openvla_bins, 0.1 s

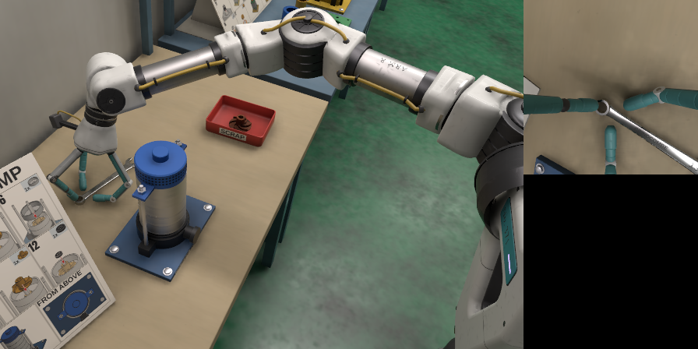R -378 63 1009, -33 83 45, 53 -23 81, 35, tips 0 -24 167, 21 12 168, -20 12 167. Base. Camera 1573, 12 -69 -71

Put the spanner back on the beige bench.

128 127 126 128 128 128 53 128 128 128 128 128 128 128 128 128 128 128 128
